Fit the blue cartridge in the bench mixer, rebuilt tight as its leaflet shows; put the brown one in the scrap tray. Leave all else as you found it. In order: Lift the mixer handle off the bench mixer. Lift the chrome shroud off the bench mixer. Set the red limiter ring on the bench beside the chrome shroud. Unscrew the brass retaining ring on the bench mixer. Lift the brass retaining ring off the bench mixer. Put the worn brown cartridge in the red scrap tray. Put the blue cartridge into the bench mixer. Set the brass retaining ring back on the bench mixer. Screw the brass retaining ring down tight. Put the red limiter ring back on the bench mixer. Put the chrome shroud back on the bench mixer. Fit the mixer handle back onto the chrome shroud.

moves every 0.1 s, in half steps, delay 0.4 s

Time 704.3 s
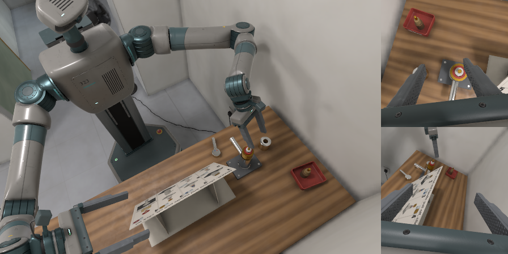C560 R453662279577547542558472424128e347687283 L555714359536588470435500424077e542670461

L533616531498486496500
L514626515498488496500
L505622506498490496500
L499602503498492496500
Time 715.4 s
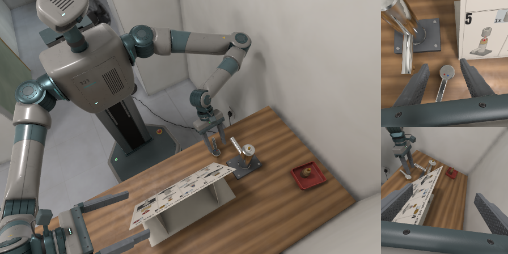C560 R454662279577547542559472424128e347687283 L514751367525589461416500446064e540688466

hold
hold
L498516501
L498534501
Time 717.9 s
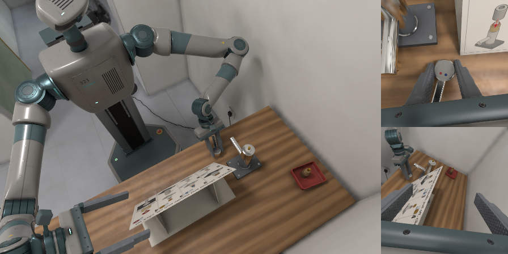C560 R454662279577547542558472424128e347687283 L514763367524588460415499447041e538694467

L526366490502480499500e510436466
L546376480502480499500e508436465
L571396468500478500500
L593422458500478500500
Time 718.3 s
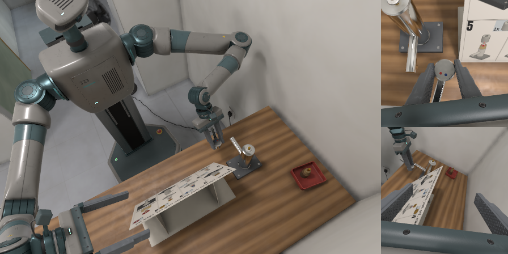C560 R453662279577547542558472424128e347687283 L514741367528588462421499439041e541685464

L607448451500478500500
L613472448499482498500
L602488453499484498500
L582494463498488496500
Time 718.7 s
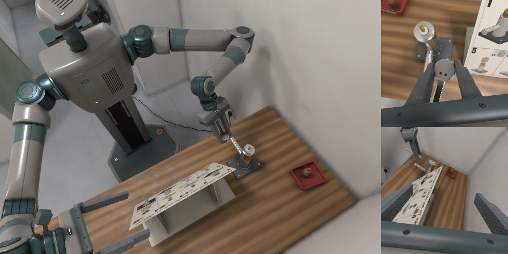C560 R453662279577547542558472424128e347687283 L523721363532589467428500430041e542675459

L553496477
L528498489
hold
hold
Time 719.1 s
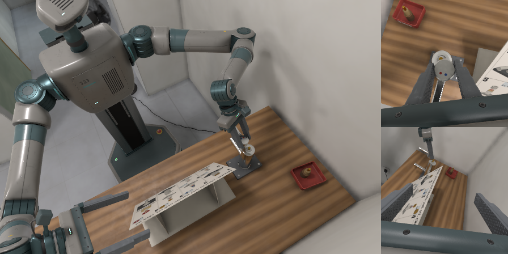C560 R454662279577547542558472424128e347687283 L542716354535589471437500423041e542672455

hold
hold
L496510502
L496524502e499508498
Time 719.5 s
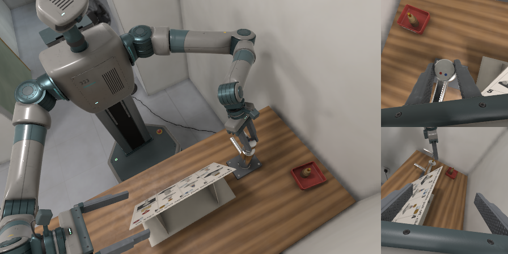C560 R453662279577547542558472424128e347687283 L547716352536588471438500421041e542672453

L496534502e499510498
L496534502
L498530501
L498528501
L498524501
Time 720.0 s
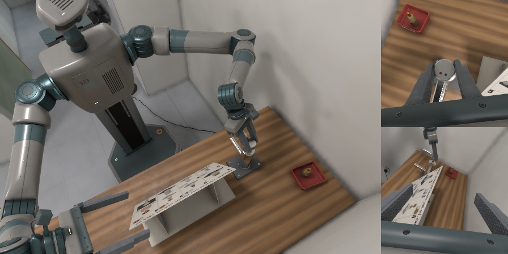C560 R453662279577547542558472424128e347687283 L547718352537588471438500421041e542673453

L496522502
L496520502
L498520501
L499522503
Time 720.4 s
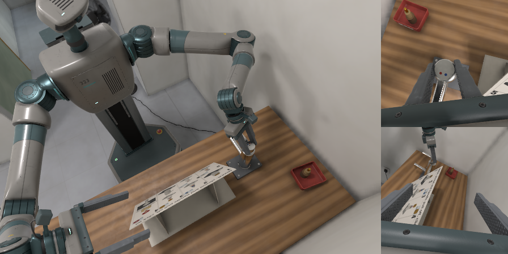C560 R453662279577547542558472424128e347687283 L547724352537588471438500421041e542675454

L499520503
L498514501
L498506501
L498498501
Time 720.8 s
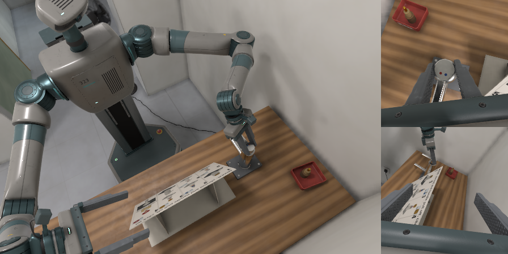C560 R453662279577547542558472424128e347687283 L547726352538588470438500421041e542676454

L498492501
hold
hold
hold
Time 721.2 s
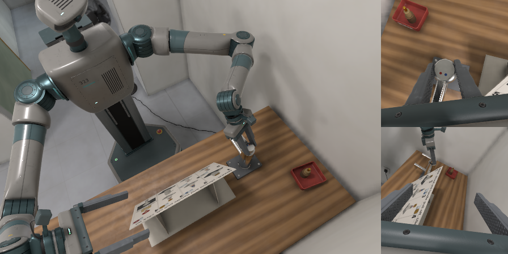C560 R453662279577547542558472424128e347687283 L547726352537588471438500421041e542676454

L496496502
hold
hold
hold
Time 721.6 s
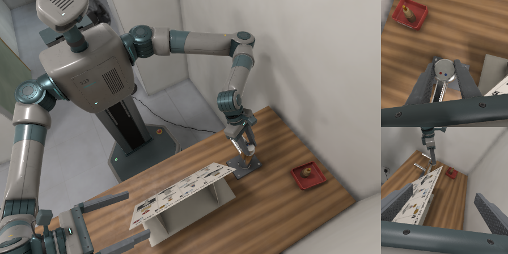C560 R454662279577547542558472424128e347687283 L547726352537589471438500421041e542676454

hold
hold
hold
hold
L498498501500500500523
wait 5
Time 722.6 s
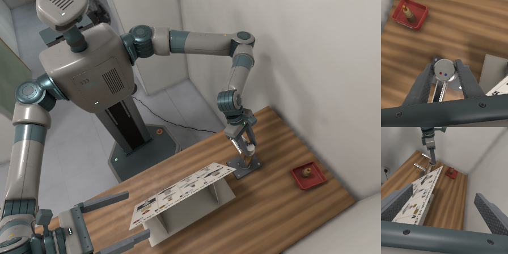C560 R453662279577547542558472424128e347687283 L547726352537589471438500421061e542676454

L497494504
L497476504
L495454504500500500540
L484432512500500500540
L467420524500500500540
L448418540500500500524
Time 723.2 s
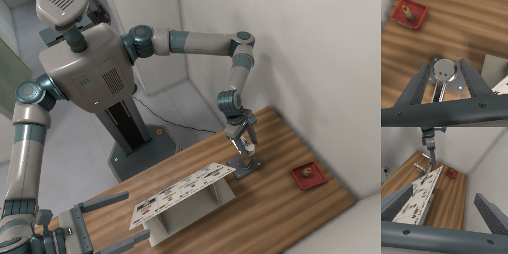C560 R453662279577547542558472424128e347687283 L547726352537589471438500421064e542676454

L436424553
L431432555
L436440551
L447452541
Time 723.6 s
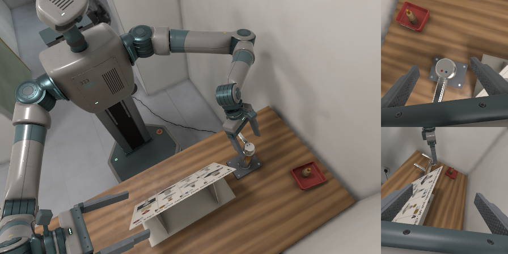C560 R454662279577547542558472424128e347687283 L545717354537589471438500421118e542672454

L462466532e500476504
L476480520e500486500
Le500490500
hold
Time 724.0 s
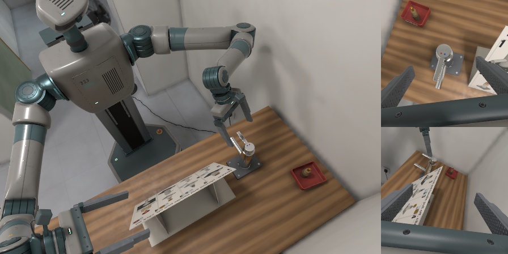C560 R453662279577547542558472424128e347687283 L534705362537588471438500422127e542667457

hold
hold
hold
hold
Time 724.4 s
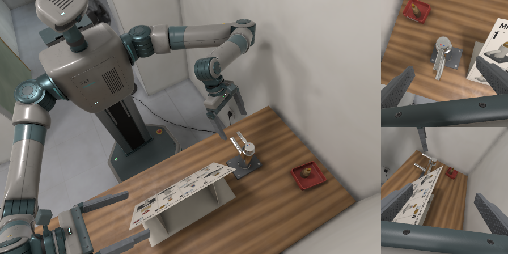C560 R453662279577547542558472424128e347687283 L529700366537588471438500421127e542664458

hold
hold
L498498501
hold
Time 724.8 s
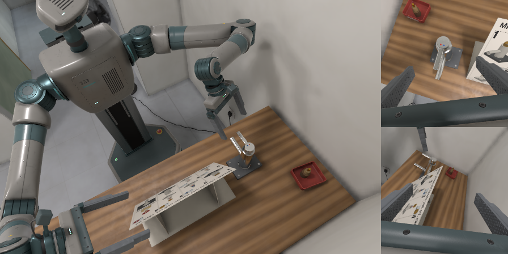C560 R453662279577547542558472424128e347687283 L529700366536589471438500421127e542664458

hold
hold
hold
hold
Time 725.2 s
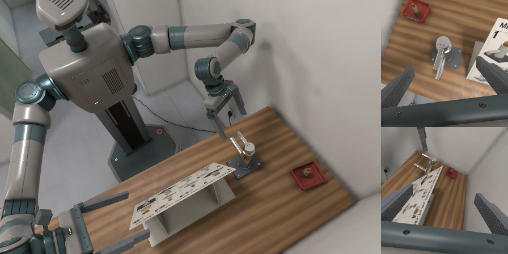C560 R453662279577547542558472424128e347687283 L529700366536589471438500421127e542664458

done
